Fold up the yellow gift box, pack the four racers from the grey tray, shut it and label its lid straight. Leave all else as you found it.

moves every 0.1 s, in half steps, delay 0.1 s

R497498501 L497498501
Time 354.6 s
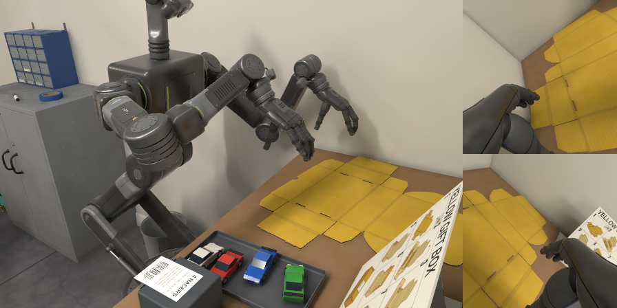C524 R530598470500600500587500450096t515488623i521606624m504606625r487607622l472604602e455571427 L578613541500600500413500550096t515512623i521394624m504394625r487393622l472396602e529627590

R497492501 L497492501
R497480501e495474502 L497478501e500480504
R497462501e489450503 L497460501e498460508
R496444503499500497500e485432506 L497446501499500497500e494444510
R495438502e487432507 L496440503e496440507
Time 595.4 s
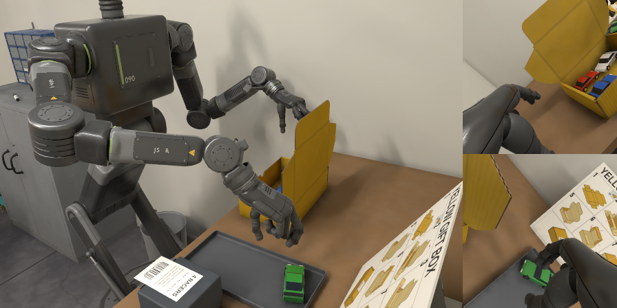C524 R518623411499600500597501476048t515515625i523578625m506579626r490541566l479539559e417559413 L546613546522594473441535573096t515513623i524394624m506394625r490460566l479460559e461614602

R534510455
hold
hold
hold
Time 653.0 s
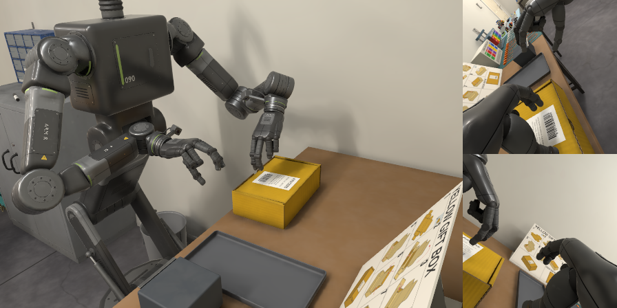C524 R479610466559571462560430462070t515505625i524590625m506590625r490541566l479539559e385600433 L516615495503600493543505590070t516497625i524411625m506411625r490460566l478461560e502599582

L494460556499464506500
L495460554499466506500
R500500500 L495460554499464506500
L496462553498466508500e481502547
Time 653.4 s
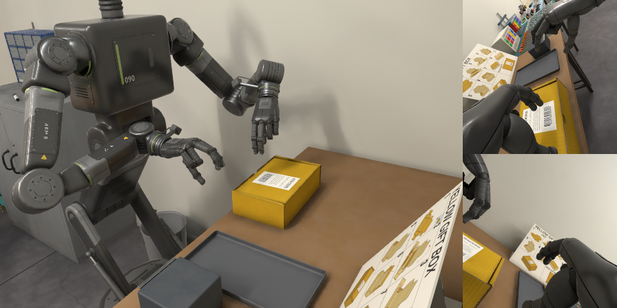C524 R479610466559571462560429462070t515505625i524590625m506590625r490541566l479539559e385600433 L515608506501600492521507598070t515496625i524411625m506411625r490460566l478461560e500600593

L497476535498478503500
L498488515499490502500
hold
hold
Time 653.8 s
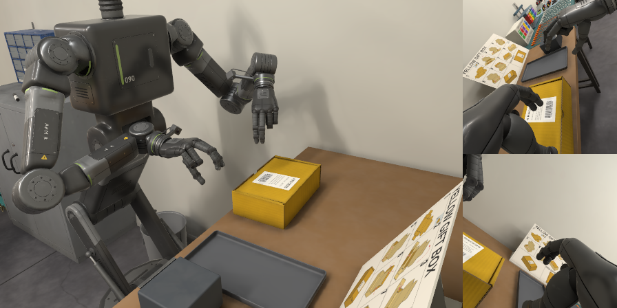C524 R479610466559571462560429462070t515505625i524590625m506590625r490541566l479539559e385601433 L515604512500600491507509599070t515496625i524411625m506411625r490460566l478461560e497600600

hold
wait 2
L499500497
hold
hold
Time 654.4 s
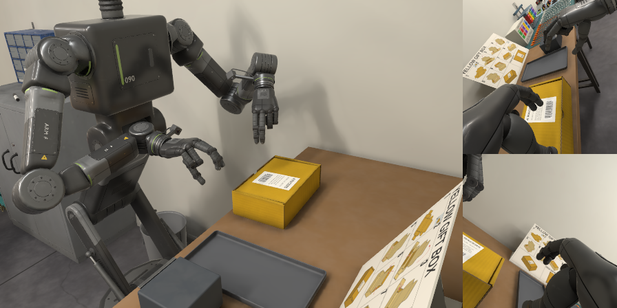C524 R479610466559571462560429462070t515505625i524590625m506590625r490541566l479539559e385601433 L515604512500600491508509599070t515496625i524411625m506411625r490460566l478461560e497600600

hold
hold
hold
hold
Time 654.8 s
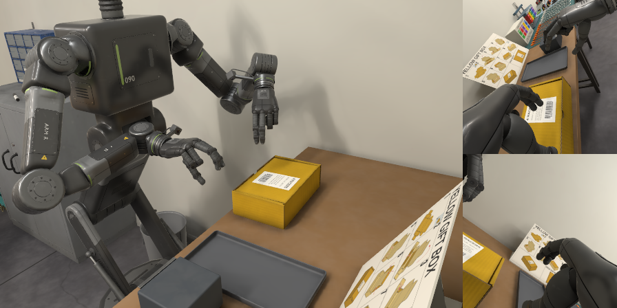C524 R479610466559571462560429462070t515505625i524590625m506590625r490541566l479539559e385601433 L515604512500600491508509599070t515496625i524411625m506411625r490460566l478461560e497600600

hold
hold
hold
hold
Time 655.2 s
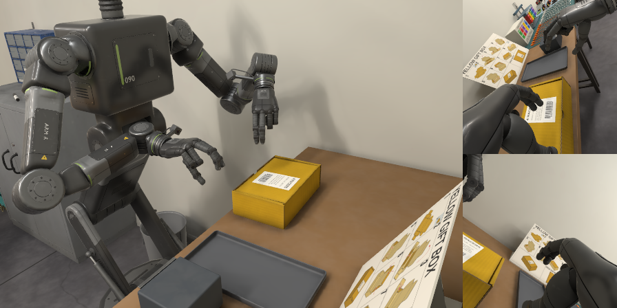C524 R479610466559571462560429462070t515505625i524590625m506590625r490541566l479539559e385601433 L515604512500600491508509599070t515496625i524411625m506411625r490460566l478461560e497600600

done
